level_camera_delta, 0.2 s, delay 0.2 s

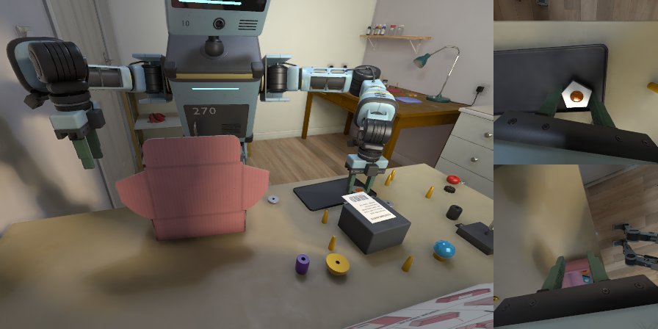R -355 266 488, 1 100 0, -16 0 99, 40. L 386 459 656, -1 100 0, 100 1 4, 50. Base. Camera 476, 1 49 87, 100 -2 0

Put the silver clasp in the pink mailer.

L500482500500500500489
